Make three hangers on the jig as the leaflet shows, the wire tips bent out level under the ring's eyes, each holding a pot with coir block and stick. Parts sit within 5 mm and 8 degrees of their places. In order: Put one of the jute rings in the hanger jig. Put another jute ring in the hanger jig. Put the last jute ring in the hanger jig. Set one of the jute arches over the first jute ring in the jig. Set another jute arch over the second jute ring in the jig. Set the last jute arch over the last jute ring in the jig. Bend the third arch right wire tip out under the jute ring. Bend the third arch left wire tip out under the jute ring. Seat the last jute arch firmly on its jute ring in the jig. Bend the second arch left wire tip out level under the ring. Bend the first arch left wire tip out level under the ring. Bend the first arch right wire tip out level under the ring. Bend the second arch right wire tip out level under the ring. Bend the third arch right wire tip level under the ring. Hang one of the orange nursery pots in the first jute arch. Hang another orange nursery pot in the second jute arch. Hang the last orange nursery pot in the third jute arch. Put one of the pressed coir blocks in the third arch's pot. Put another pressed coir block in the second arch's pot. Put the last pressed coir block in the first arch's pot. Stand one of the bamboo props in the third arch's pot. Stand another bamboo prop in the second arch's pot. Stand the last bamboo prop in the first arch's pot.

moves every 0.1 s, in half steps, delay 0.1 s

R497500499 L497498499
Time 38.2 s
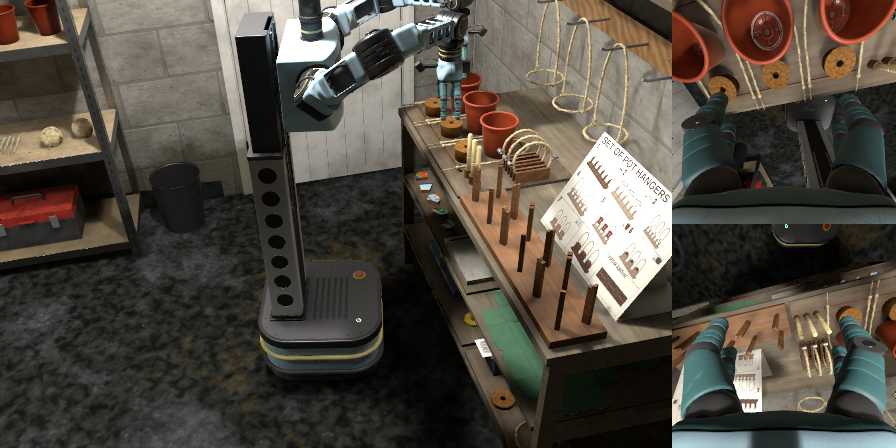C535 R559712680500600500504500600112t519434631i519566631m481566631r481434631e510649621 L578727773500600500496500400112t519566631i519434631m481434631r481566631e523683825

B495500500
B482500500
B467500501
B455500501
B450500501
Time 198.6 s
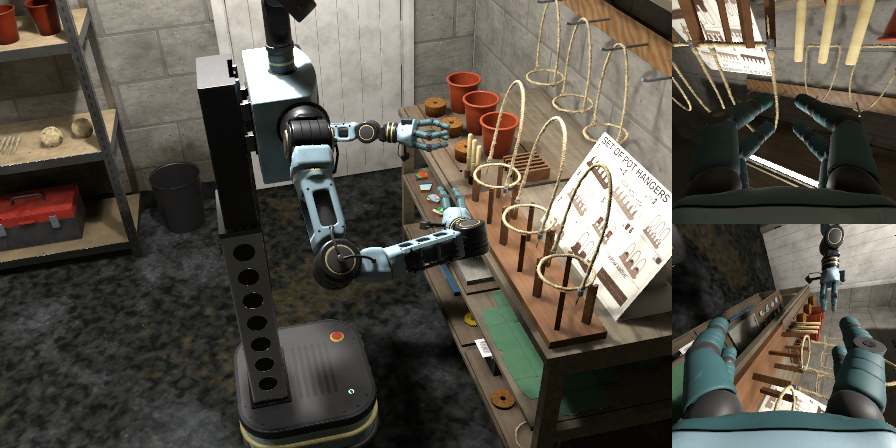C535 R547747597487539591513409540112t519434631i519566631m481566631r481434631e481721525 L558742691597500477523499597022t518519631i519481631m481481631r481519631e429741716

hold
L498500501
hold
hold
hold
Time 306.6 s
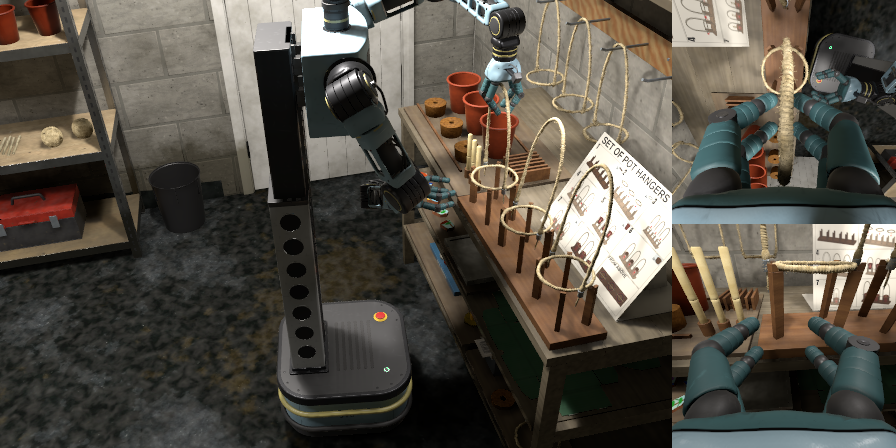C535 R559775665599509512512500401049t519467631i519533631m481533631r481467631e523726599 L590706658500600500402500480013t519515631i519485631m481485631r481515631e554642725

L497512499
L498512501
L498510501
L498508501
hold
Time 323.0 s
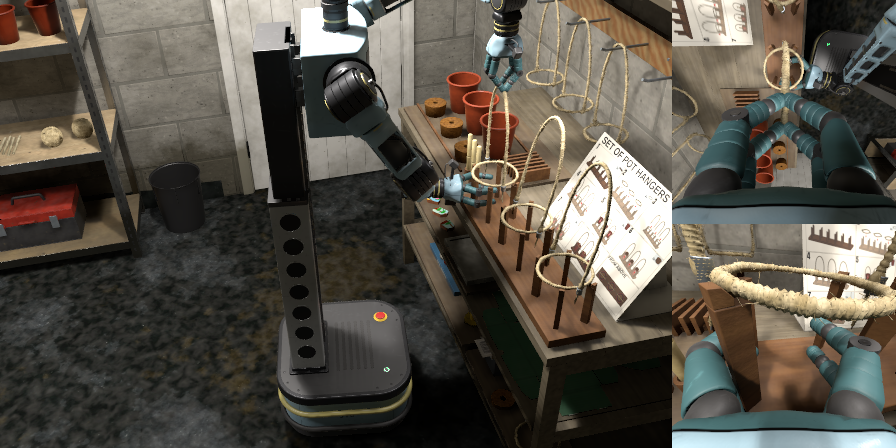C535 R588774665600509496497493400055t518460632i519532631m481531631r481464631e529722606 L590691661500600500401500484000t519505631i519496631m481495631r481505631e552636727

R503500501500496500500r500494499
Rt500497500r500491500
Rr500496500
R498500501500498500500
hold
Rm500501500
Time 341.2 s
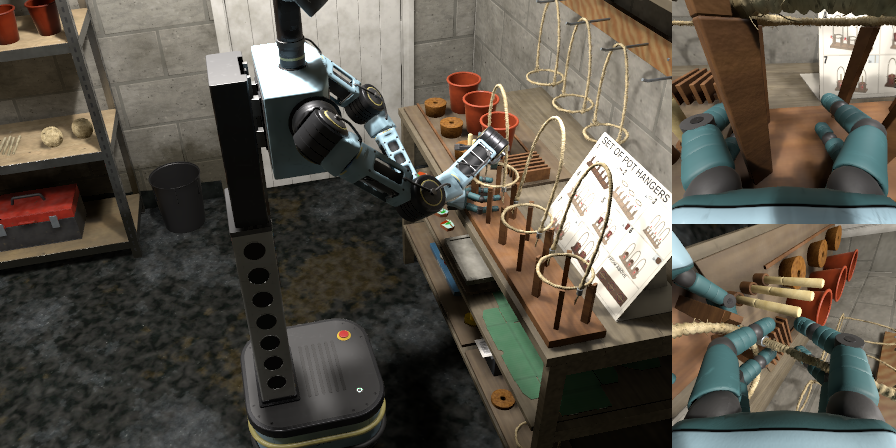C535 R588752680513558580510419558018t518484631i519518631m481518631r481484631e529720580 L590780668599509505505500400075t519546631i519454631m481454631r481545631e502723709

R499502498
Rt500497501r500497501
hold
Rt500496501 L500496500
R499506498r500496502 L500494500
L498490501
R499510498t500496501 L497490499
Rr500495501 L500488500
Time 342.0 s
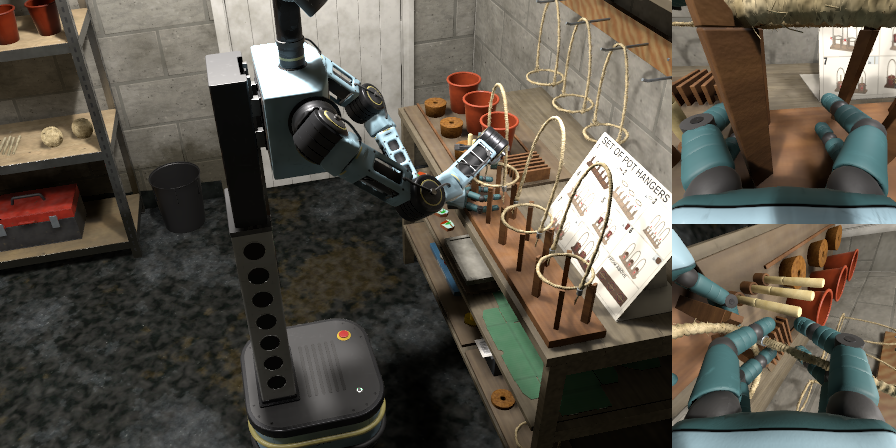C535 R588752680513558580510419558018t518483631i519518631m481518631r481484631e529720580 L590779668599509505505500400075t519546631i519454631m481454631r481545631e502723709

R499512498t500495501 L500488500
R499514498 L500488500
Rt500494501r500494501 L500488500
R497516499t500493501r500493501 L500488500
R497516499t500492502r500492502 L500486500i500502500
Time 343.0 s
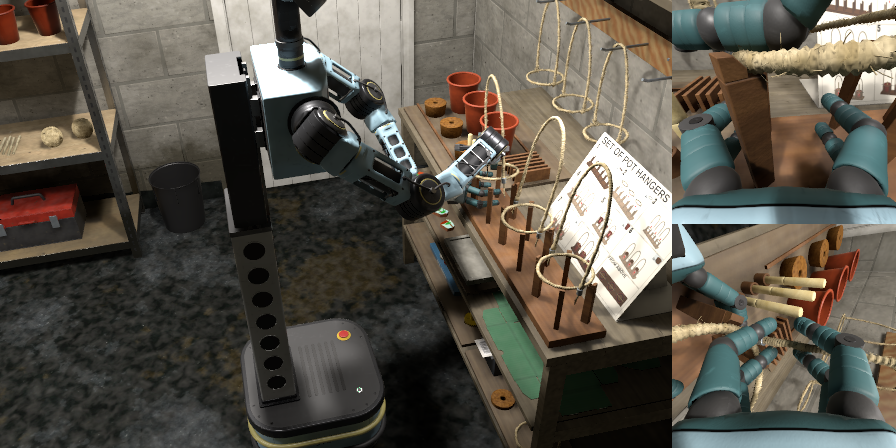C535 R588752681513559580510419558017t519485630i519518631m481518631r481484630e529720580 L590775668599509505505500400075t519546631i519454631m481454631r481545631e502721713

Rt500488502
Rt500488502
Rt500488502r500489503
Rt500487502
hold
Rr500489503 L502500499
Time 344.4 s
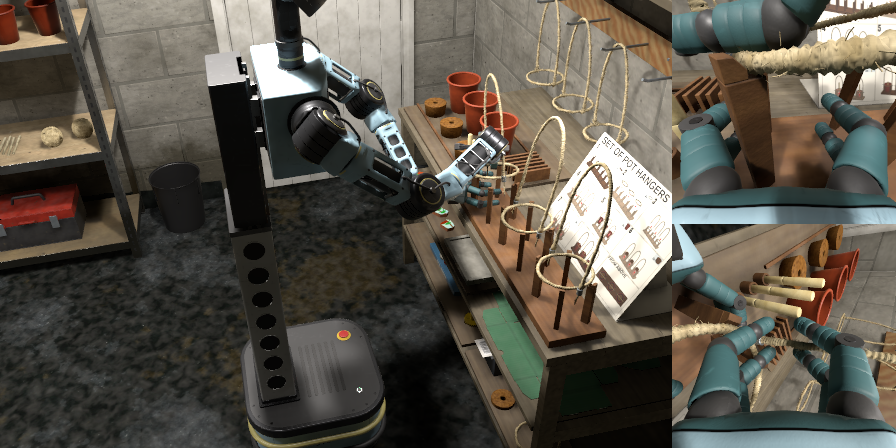C535 R588752681514559580510419558019t519482631i519518631m481518631r481482631e529720580 L590775668599509505505500400076t519546631i519454631m481454631r481545631e503721712

R497516495 L499512498
R499514494t500487502 L499518498
R499512494 L500522500
R497510495t500498501i500497500m500496499r500501500 L500522500
R497510495t500504499i500492498m500491497r500508498 L500520500
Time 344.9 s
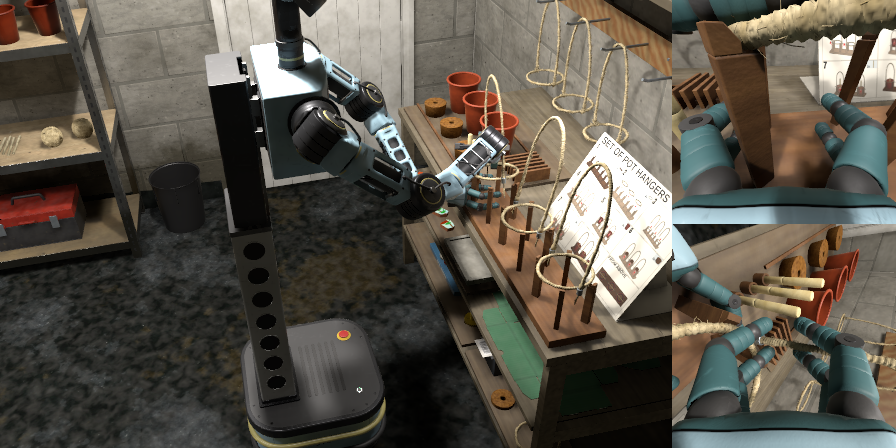C535 R588752681513559580510419558020t519481631i519517631m481518631r481482631e529720580 L590779668599509505505500400076t519546631i519454631m481454631r481545631e502722710

R498506497t500508497i500487496m500486495r500514495
Rt500505499i500492497m500492497r500509497 L499506498
R498496501t500494502i500507502m500507502r500494502
Rt500491503
R497494499t500491503m500509503
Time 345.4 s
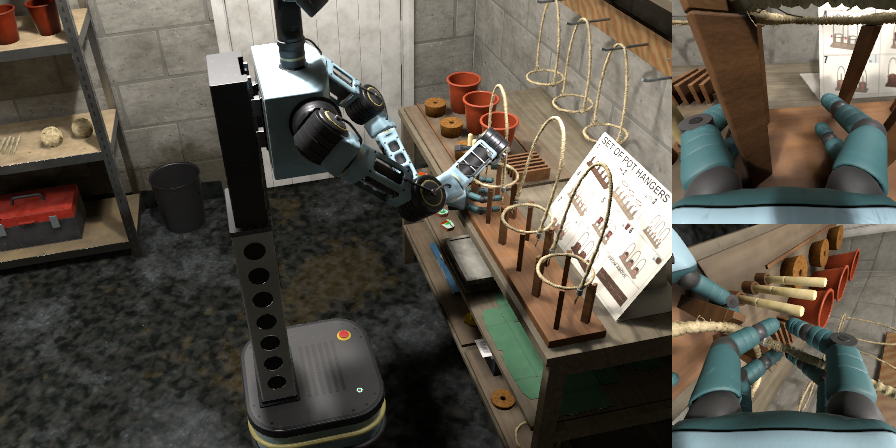C535 R588752680513559580510419558009t519486630i519512629m481511629r481488629e529720580 L591780668599509505505500400076t519546631i519454631m481454631r481545631e502723709

Rt500493502
R499498498
R499498498t500495501
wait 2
Rt500497501
Rt500498501
hold
Rt500499500
hold
Rt500499499
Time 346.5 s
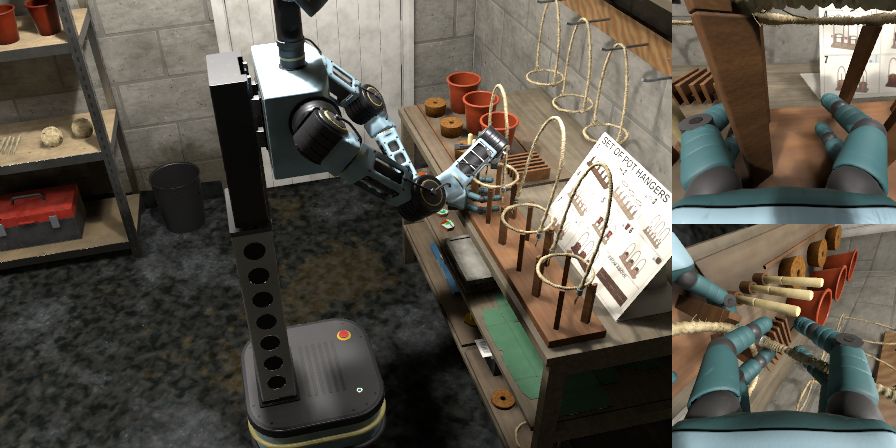C535 R588752680513559580510419558021t519481631i519518631m481517631r481483631e529720579 L591780668599509505505500400076t519546631i519454631m481454631r481545631e502723709

Rt500499500 L496498500
Rt500499500
hold
Rt500499500
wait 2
Rt500499500 L497498499500502500500t500497500i500504500m500504500r500496500
L496498498500504500500t500490500i500514500m500514500r500486500
L496498498500506500500t500495500i500505500m500505500r500495500e506492503
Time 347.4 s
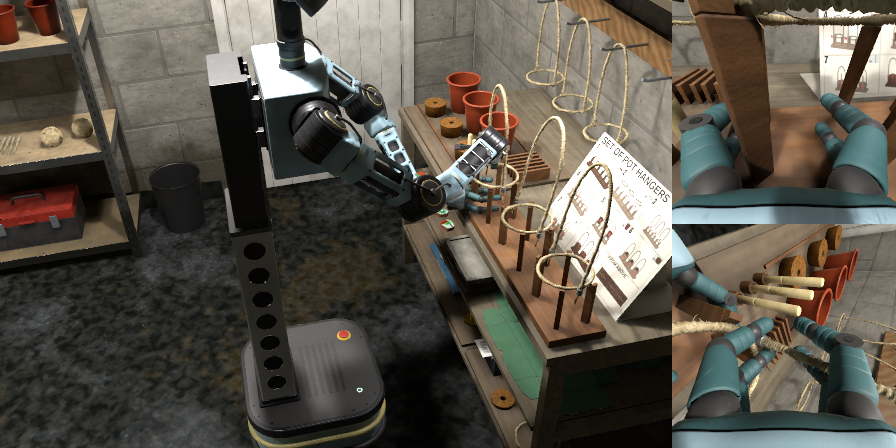C535 R588752680513559580510419558020t519482631i519518631m481517631r481483631e529720579 L590780668599509505505500400072t519544631i519456631m481456631r481544631e502723710

Rt499500500 L495496496500508500500t500495500i500507500m500507500r500493500
R497500499 L497492495t500499500i500500499m500499500r500501500
L496490498500506500500i500501500m500501500r500499500
Rt500499501 L496488498t500495500i500507499m500507499r500493499
L496488498500504500500t500499500i500501500m500501500r500499500
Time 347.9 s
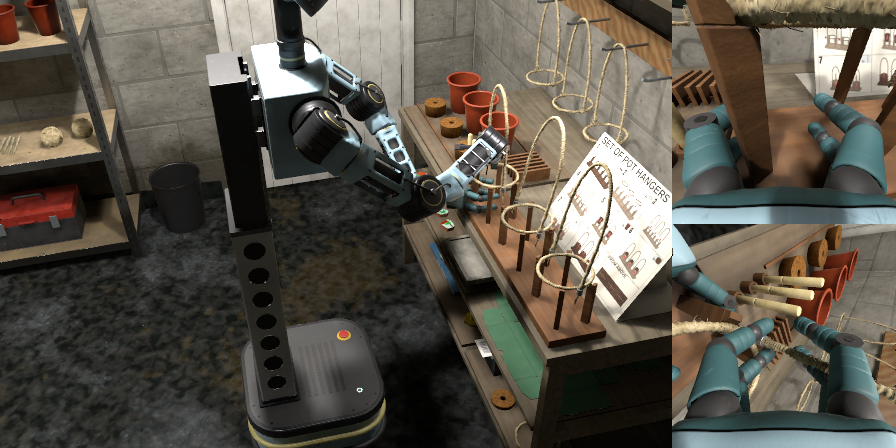C535 R588752680513559580510419558020t518482631i519518631m481517631r481483631e529720579 L590780667600509501501500400059t519538631i519463631m481463631r481537631e502721711

L499486498t500494499i500508499m500508499r500492499
Rt501499500 L499486498t499500500i500498500m500498500r500502500
L499484498t500501500r500503500
L499486498t500505501i500494501m500494501r500507501
R497502499 L499488498m500495500r500505500
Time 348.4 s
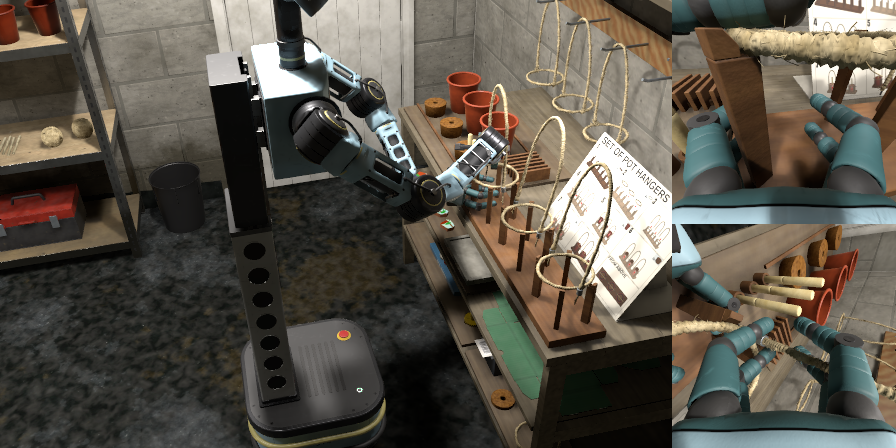C535 R588752680513559580510419558019t519482631i519518631m481517631r481483631e529720579 L590777667600509499499500400053t518535631i519466631m481466631r481534631e503720713

R497504499r500499500 L500492500497496499500t500505500i500494500m500494500r500506500
R497506499 L500494500495494499500t500503500i500494500r500504500
L503494501495494499500t500504500i500491500m500496500r500504500
R497508499r500498500 L501496502495494499500t500502500i500491500
Rr500497500 L502496503494496501500t500503500i500489500m500497500r500503500
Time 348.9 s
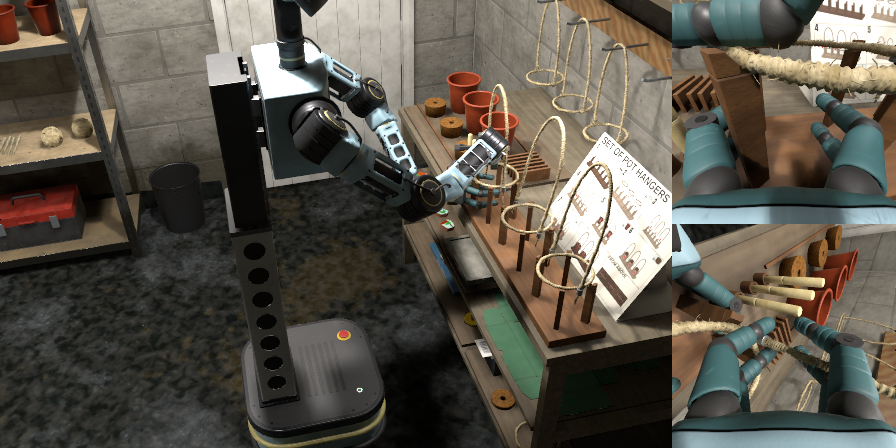C535 R588752680513558580509419558018t519484631i519518631m481517631r481484631e529720580 L590775666600509501502498400062t519541631i519463631m481459631r481541631e503720713

R498510501t500496501r500496501 L502494503494496501500i500488499
R498510501 L503494505493496500500t500503500i500486499m500496500r500504500
Rt500494502r500495502 L503494505i500485499
Rr500494502 L504492507495496499500t500504500i500482498m500496500r500504500
Rt499493502r500493502 L503492510493496500500i500481498m500497500r500503500
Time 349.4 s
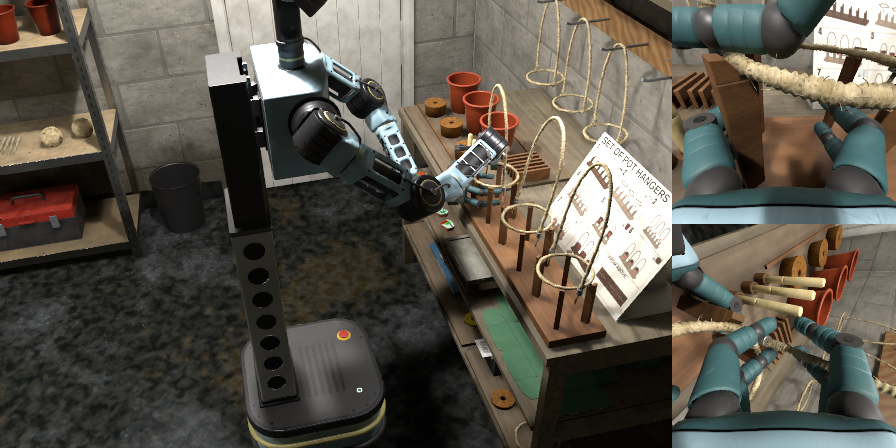C535 R588752680513559580510419558017t519485630i519518631m481517631r481485630e529720580 L590775666600509504505493400070t519545631i519459632m481455631r481545631e503720712

L504492511t500504500i500479497m500496500r500504500
Rt499492502r500492502 L504490511496498500500i500478496
Rr500491502 L503490512496498500500t500504500i500475495m500495500r500505500
Rt500491502 L503488512i500475494
Rr500490503 L502490511497500499500i500476494
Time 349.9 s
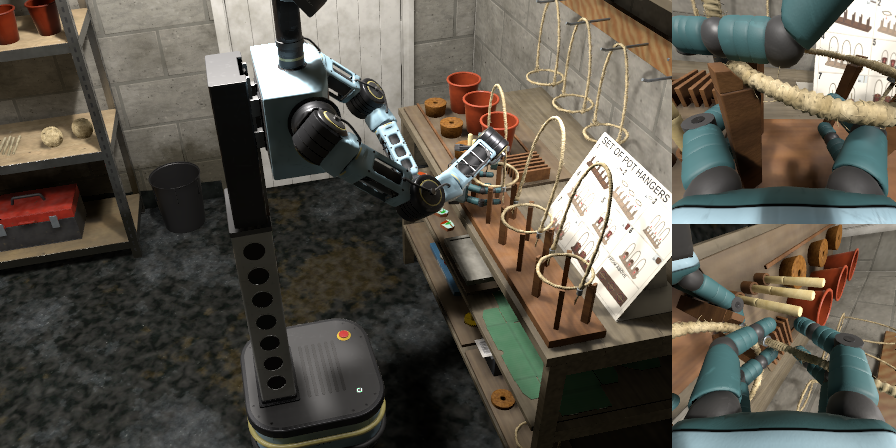C535 R588752680514559580510419558017t518484631i519518631m481517631r481485630e529720580 L590773666599509506507490401081t519550631i519453632m481450631r481550631e503720713

Rt500491501r500489503 L502492511i500478493m500499500r500501500
Rt500491501 Li500479493
Rt500491501r500489503
Rt500491502r500488503 L500496512
hold
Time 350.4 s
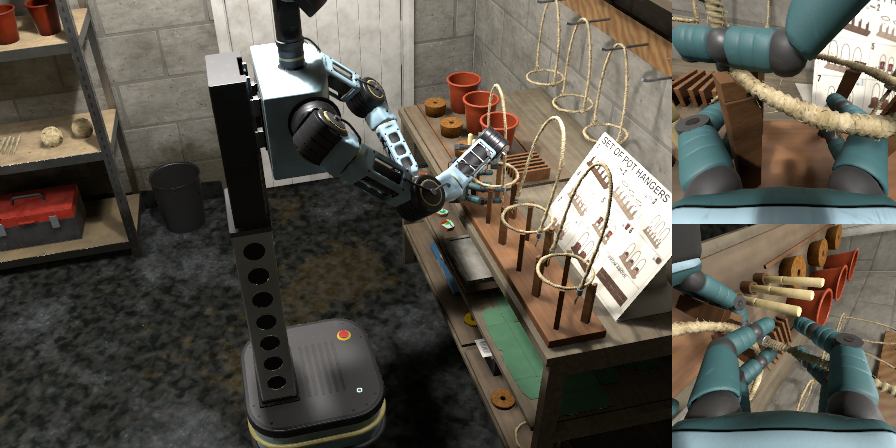C535 R588752680514559580510419558019t518483631i519518631m481517631r481484630e529720580 L590772666599509505506488401091t519552631i519445630m481448631r481552631e503720714

Rt500491502r500487503 Li500484495
Li500486496
Li500487496
Rt500491501r500487502 Li500489497
Rr500486502 Li500490497
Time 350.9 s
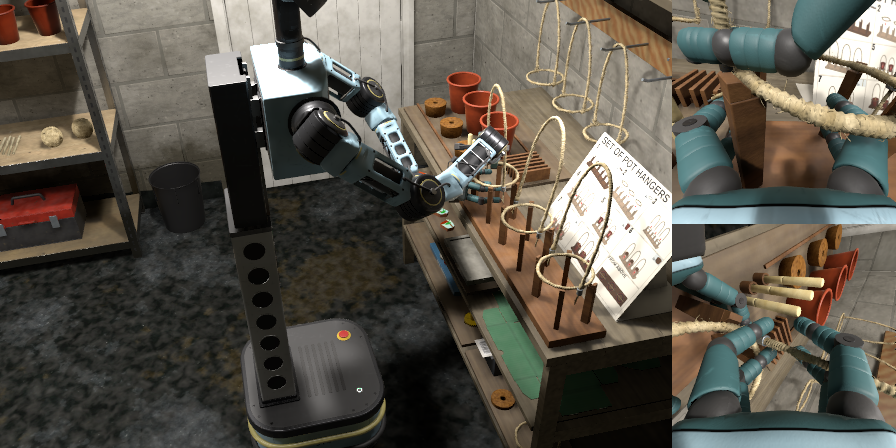C535 R588752680514559580510419558020t519482631i519518631m481517631r481484631e529720580 L590772666599509505506488401094t519552631i519442630m481448631r481552631e503720714

Rr500486503 Li500492498
Rr500486503 L502494508i500492498
R499516498 L502492508504500500500i500493498
Rt500492502r500486503 L501490506i500494498
R496518498 L503488505506500499500i500495498
L502488503507500500500
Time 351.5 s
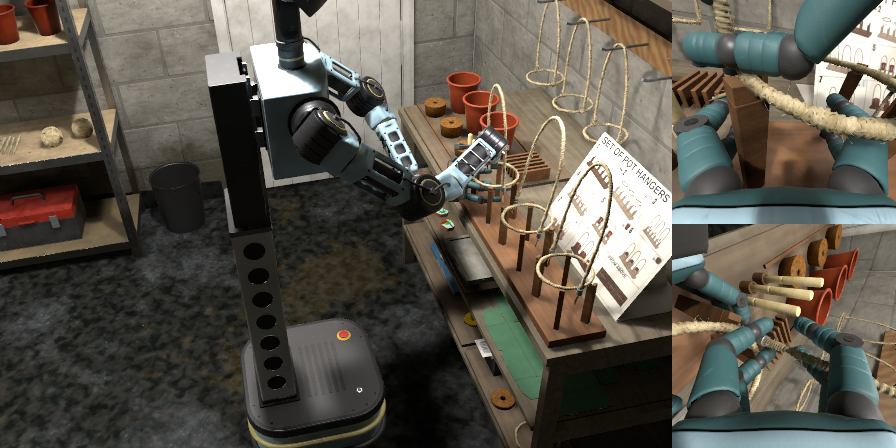C535 R588752680514559580510419558020t519481631i519518631m481517631r481483631e529720580 L590772667599509506507488401093t519552631i519443630m481448631r481552631e503719714

R496520498r500485503 L502486503i500497499
L501488502507500500500
Li500499500
Rr500484503 Li500501500
Li500502501
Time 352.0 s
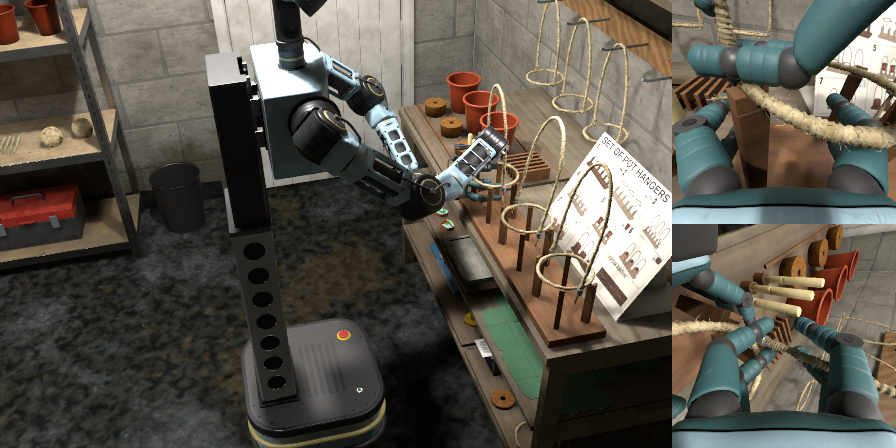C535 R588752680514559580509419558019t519482631i519518631m481517631r481483630e529720580 L590771667599509506507490401094t519552631i519442630m481448631r481552631e503719715

Rr500483503 Li500503501
Li500504501
Li500505501
Rr500482504 Li500506501
R497518499 Lt500499500i500505501m500501500r500499500
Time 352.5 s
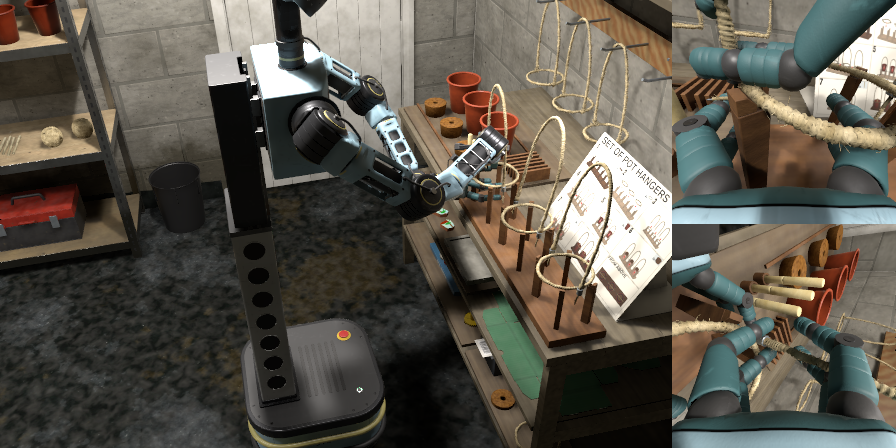C535 R588752680514559580509419558019t519482631i519518631m481517631r481483631e529720580 L590771667599509506507490401093t519552631i519443630m481448631r481552631e503719715

R497516499 L502498499t500494500i500513502m500510501r500490501
R497512499r500482503 L502500499t500486500i500525502m500522500r500478500
R496510498r500482503 L502502499t500477499i500539498m500536496r500464496
L500502500505502501500t500479498i500534496m500529495r500471495
R496510498 L498504501t500509500i500492499m500486500r500514500
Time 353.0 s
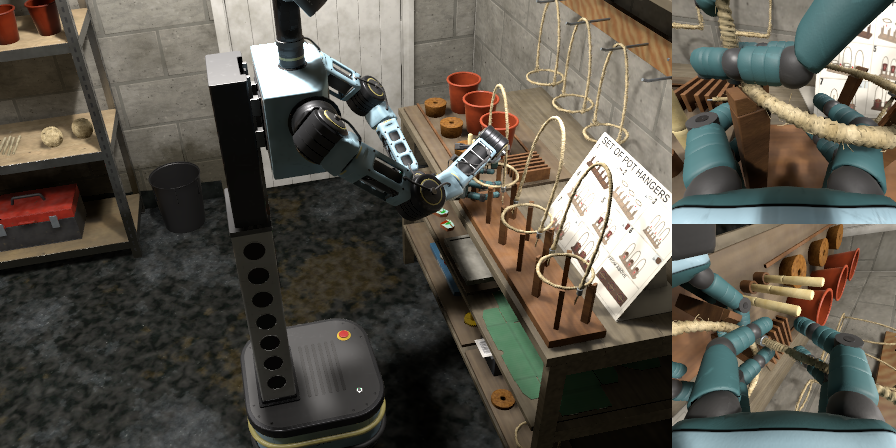C535 R588752680514559580509419558021t519480632i519518631m481517631r481481632e529720580 L591771667599508506507490401039t519530631i519474630m481478630r481521630e503719715

R496510498t500494501 L498506501505504501500t500512500i500481500m500478501r500521501
L498506501t500513500i500476500m500474500r500521501
R496510498t500495501r500485502 L498504504503504501500i500481499m500490499
Rt500496501r500486502 L498502504i500485499m500497500
L498498501503502501500r500502500
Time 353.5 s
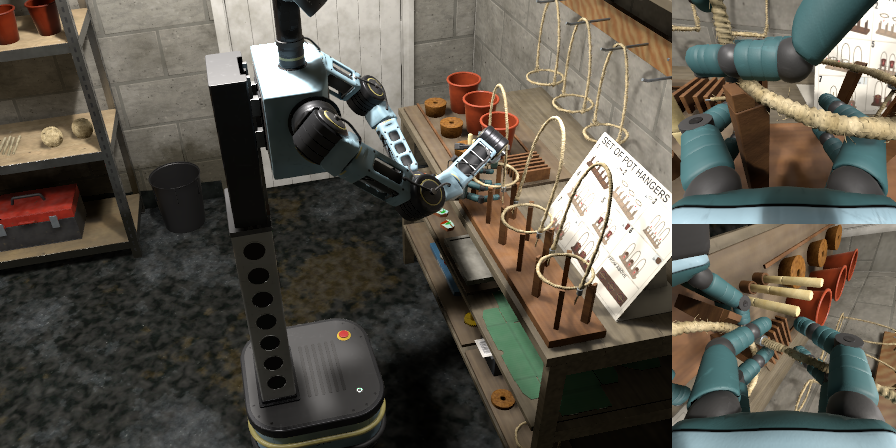C535 R588751680514559580509419558022t519479632i519518631m481517631r481480632e529720580 L590772667600508504505493400073t519544631i519454630m481455631r481542631e503719715

R496514498t500497500 L498496501
R496516498r500487501 L498494501i500498500
R496518498t500498500 L498492501503500501500i500499500
R497518499t500497501 L501490502i500501500
R497520499r500486502 L501490502i500502500
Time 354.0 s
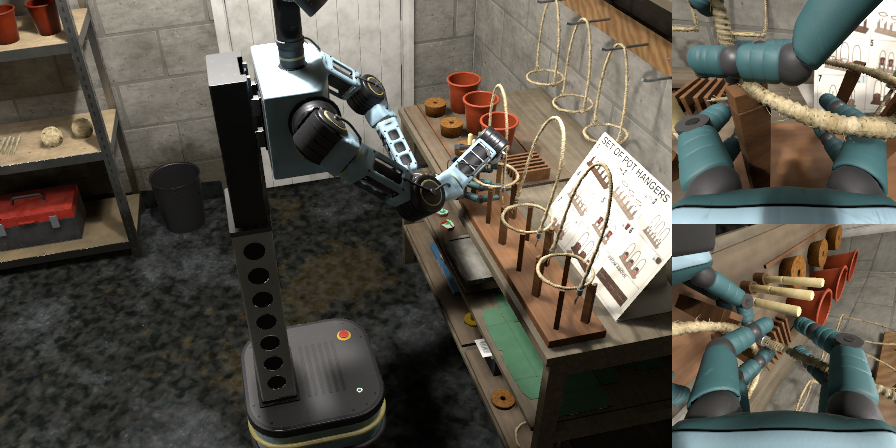C535 R588752680514559580509419558019t519482631i519518631m481517631r481482631e529720580 L590771667600509504504493400078t519544631i519450630m481455631r481544631e503718716

R497520499 L501488502504500500500i500503500
Li500503501
Rr500484503 Li500504501
Rt500493502r500483503
Li500504500
Rt500492502r500482504 Li500505500
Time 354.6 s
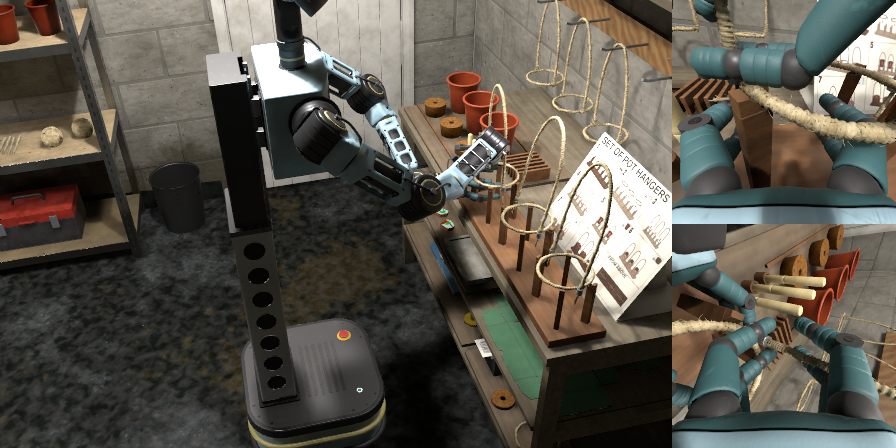C535 R588752680514559579509419558017t519484631i519518631m481517631r481484630e529720580 L590771668600509504504492400075t519544631i519453631m481455631r481544631e503718716

Rr500481504 Lt500499500m500502500r500499500
Rt500491502 L497496499t500496500m500505500r500495500
R496514500r500480504 L497498499t500493500i500510500m500510500r500489500
R494512501t500490502r500480504 L497500499505502501500t500488500i500518500m500517499r500483499
R496508500r500480504 L497502499t500501500i500506500m500499500r500502500
R493508500 L497504499
L499504498505502501500t500503500i500502500m500494500r500506500
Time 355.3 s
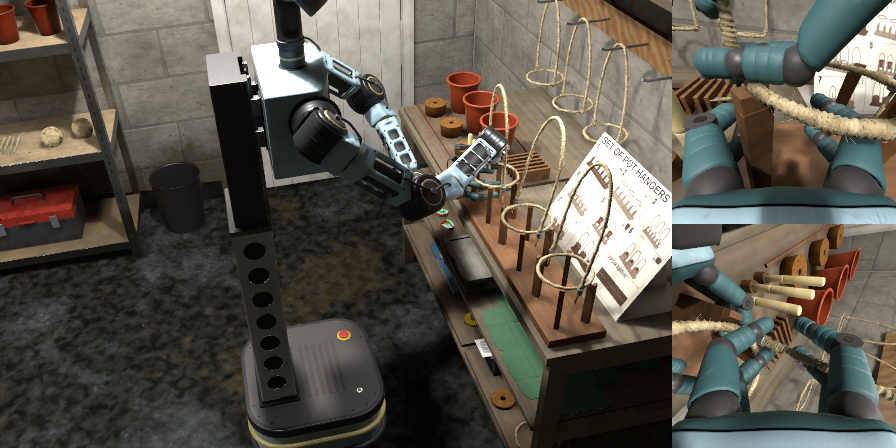C535 R588752680514559579509419558020t519481631i519518631m481517631r481482631e529720580 L590771668600508503504492400058t519535631i519461631m481467631r481532631e503718716

R495510499 L499504498505504501500t500501500i500501500m500497500r500503500
Rr500483502
R495512499t500495501r500484502 L497500499
R495514499t500496501 L497496499504502500500
R495516499t500497501r500485501 L499494498
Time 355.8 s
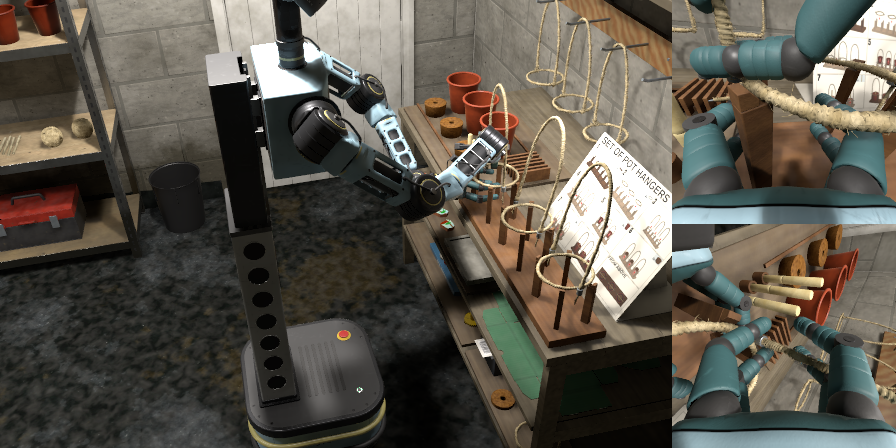C535 R588751680514559580509419558022t519479632i519518631m481517631r481480632e529720580 L590772668600508502502494400063t519540631i519460631m481460631r481539631e503718716

R495518499 L499490498505502501500
R495520499t500497500r500485501 L500488500
R496520500r500485502 L500486500505500501500
R496522500t500496501 L500484500506500499500
R496522500 L500482500
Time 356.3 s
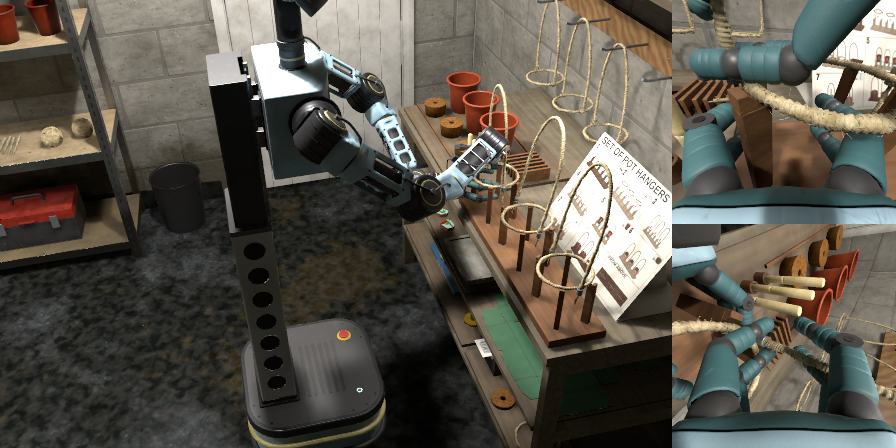C535 R588752680514559580509419558019t519483630i519518631m481517631r481483630e529720580 L590771667600509501502495400064t519540631i519459631m481460631r481539631e503718717

Rt500494502r500482503
Rt500492502r500480504
Rr500479504 L500488500509500499500i500503500
Rt500490502r500478504 Li500504499
Rt500489503r500477504
Rr500476504 Li500505499
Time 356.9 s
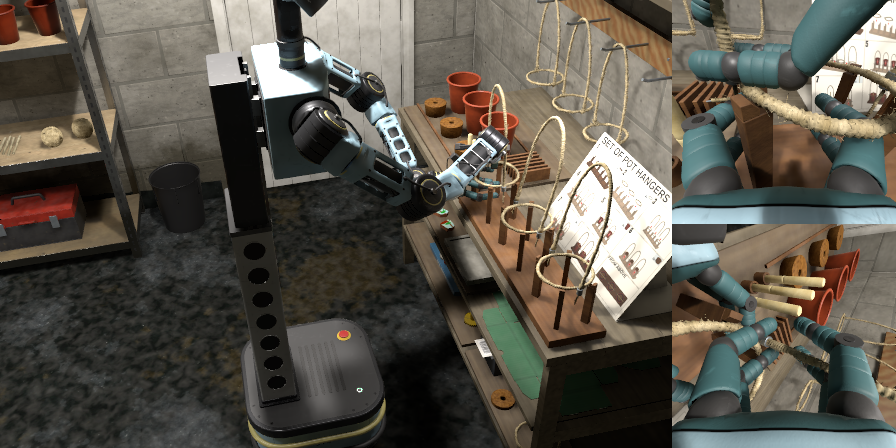C535 R588752680513559579509419559016t519485630i519518631m481517631r481486630e529720580 L590770668600508501501495400066t519540631i519458631m481460631r481539631e503718718

Rt500488503r500475504
R495520499t500488503r500474504 L497494499507500500500i500506500
R495518499t500487502r500473504 L497498499
R495514499t500487502r500473504 L499502498
R495512499t500488502r500473504 L499504498
R495510499r500474503 L499506498505500501500i500505500
R495508499 L500508500i500504500
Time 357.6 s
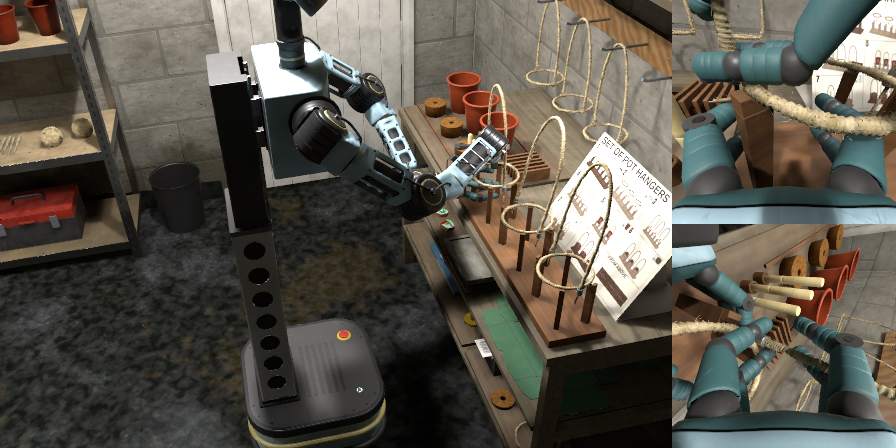C535 R588751680514559579509419559022t518480632i519518631m481517631r481481631e529720580 L590771668600508501501495400063t519540631i519461631m481460631r481539631e503718717

R495506499r500478502 L499510503508498502500
R495506499t500495501 L497514506t500499500m500501500r500499500
R496506498t500498500r500481502 L494512510508496502500
Rt500501500r500483502 L491510517t500498500i500503500m500503500r500497500
Rr500484501 L489506520505494501500t500499500i500498500m500501500r500499500
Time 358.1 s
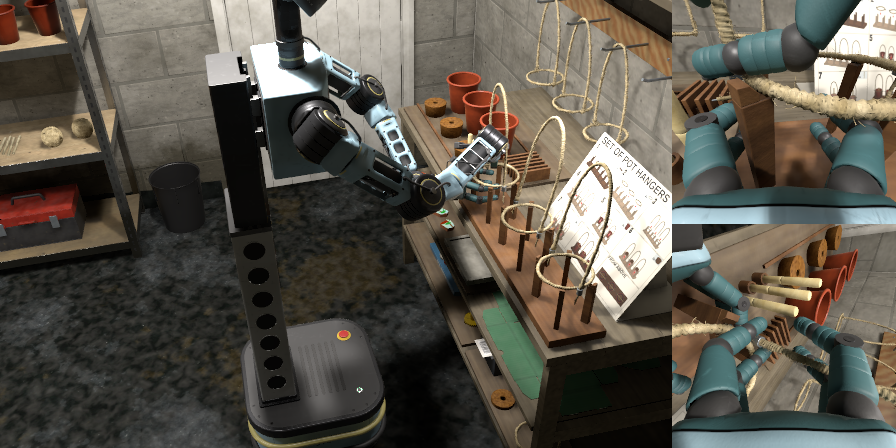C535 R588751681514559580509419558027t518475633i519518631m481517631r481477633e529720580 L590773669600508503503498400058t519539631i519464631m481461631r481539631e503719716

Rt500503499r500485501 L484504521t500498500i500502500m500503500r500498500
Rt500504499r500486501 L475502512t500492499i500511499m500511499r500489499
Rt500505499r500487501 L465502504t500486498i500522496m500521496r500479496
Rt500504499r500488501 L458500499t500476494i500535488m500534489r500465489
L451500496t500500501i500495501m500498501r500502501e492500514
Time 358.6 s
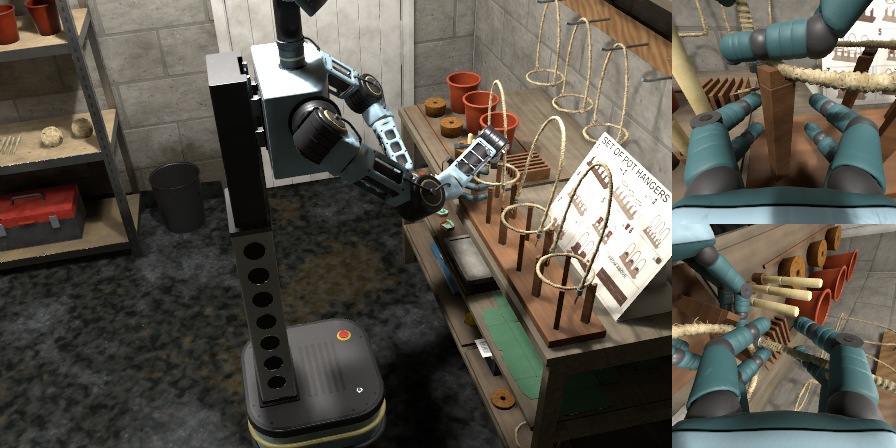C535 R588751680514559580509419558022t518479632i519518631m481517631r481478632e529720579 L586773672599509505505500400040t519531630i519474630m481471630r481529630e501719719

Rr500489502 L443500494
L436500494t500503503i500488505m500491505r500510505
Rr500490502 L431500501503498501500i500498502
L432500515507496500500
Rr500491501 L438500532512494500500
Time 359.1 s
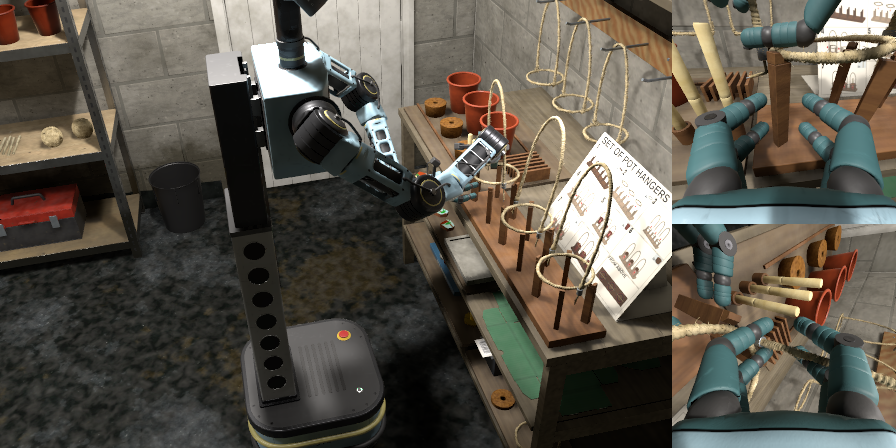C535 R588751680514558580509419558020t518482631i519518631m481517631r481479632e529720579 L574774671599509506506501400033t519525631i519475631m481476631r481525631e499719723

L447500545514494501500
Rr500492501 L457500546513494499500
Rr500492501 L467498538512494500500
L479498524
Rr500493501 L491498512
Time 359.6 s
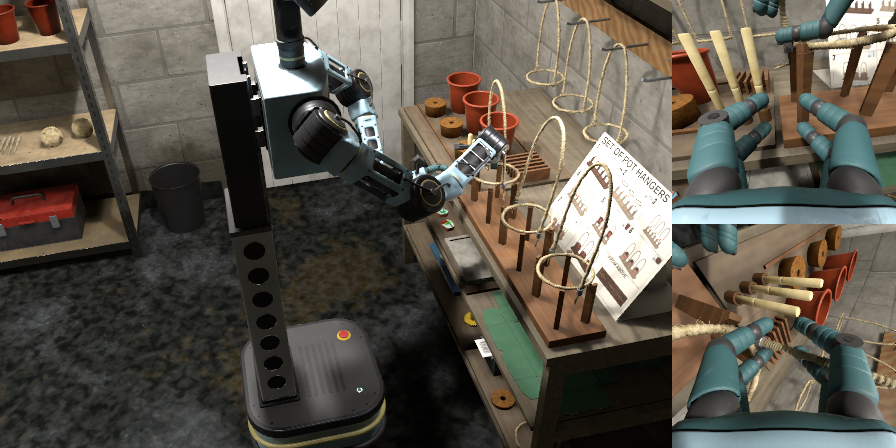C535 R588751680514559580509419558020t518482631i519518631m481517631r481480632e529720579 L564774679599509510509509401030t519523631i519477631m481477631r481523631e494719729

hold
Rr500494501
hold
hold
Rr500494502
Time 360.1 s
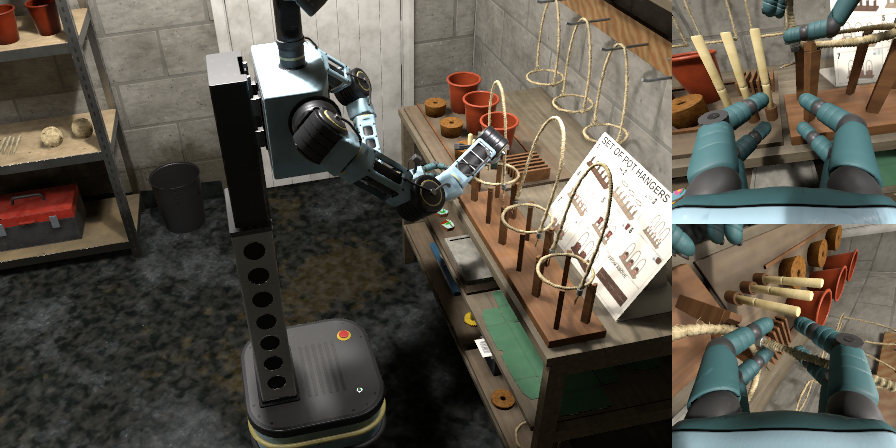C535 R588752680514559580509419558020t518482631i519518631m481517631r481480631e529720579 L563774681599509511510511401030t519523631i519477631m481477631r481523631e494719730

Rr500495502
hold
Rr500495501
hold
Rr500495501
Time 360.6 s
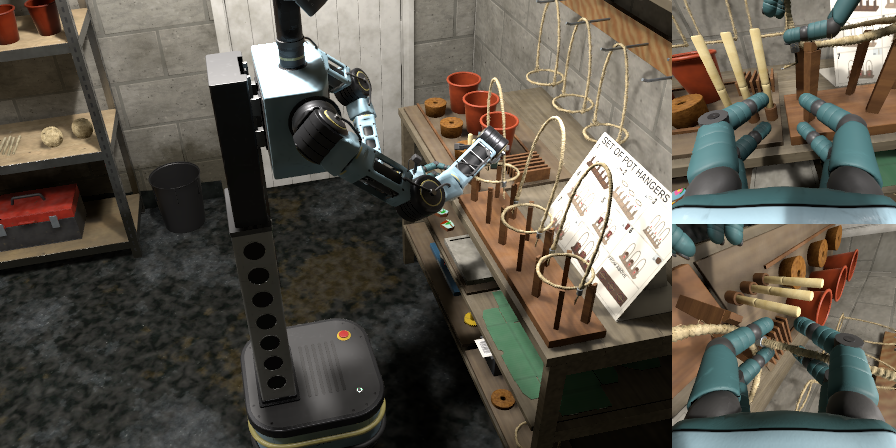C535 R588752680514559580509419558020t518482631i519518631m481517631r481481632e529720579 L563774681599509511510511401030t519523631i519477631m481477631r481523631e494719730

Rr500496501
hold
L498492517493500504500
L497482539483498510500
R497498499r500496500 L498468568470494516500
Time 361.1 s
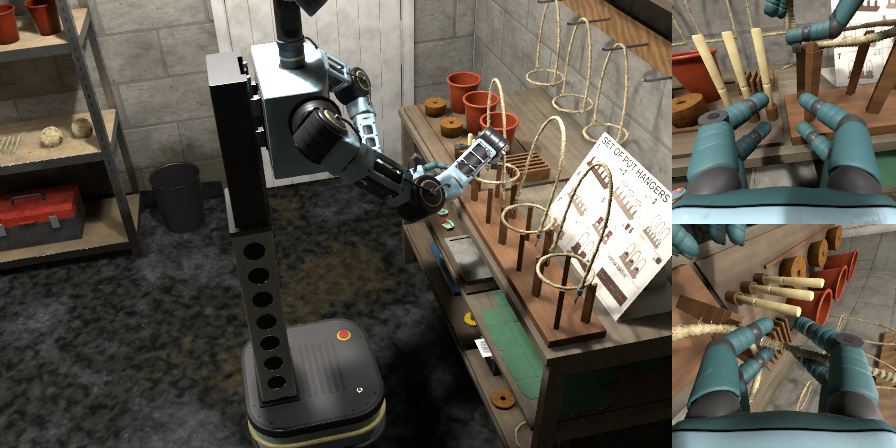C535 R588752680514559580509419558020t518482631i519518631m481517631r481481632e529720579 L563773682599510511510509401030t519523631i519477631m481477631r481523631e493718731

L497458590459492522500
L498450608452490526500e445414600
R497496499r500497501 L497442618447490529500e429402600
L500434618443488529500e415396592
R497496499 L502426615438484532500
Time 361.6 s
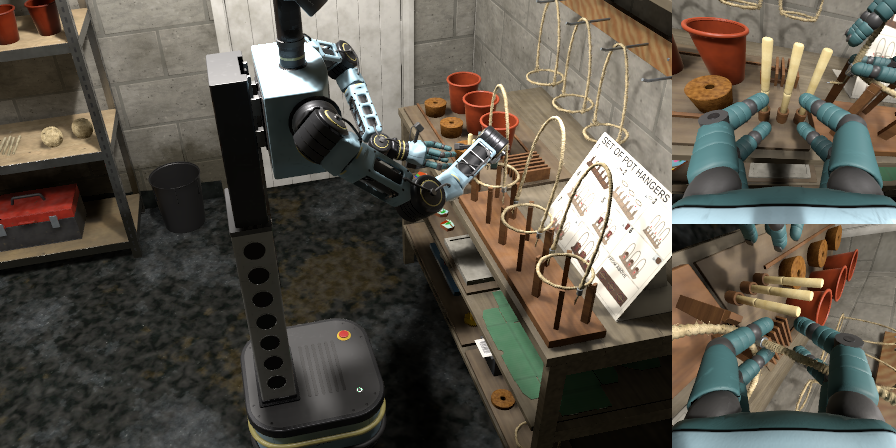C535 R588751680513559580509419558020t518482631i519518631m481517631r481480631e529720579 L563765702595531511517481403030t519523631i519477631m481477631r481523631e485704749

L509414599435478531500
Rr500499500 L515402581432474531500
L523392554433470528500
Rr500501500 L530386531435466527500
L537380504435462527500
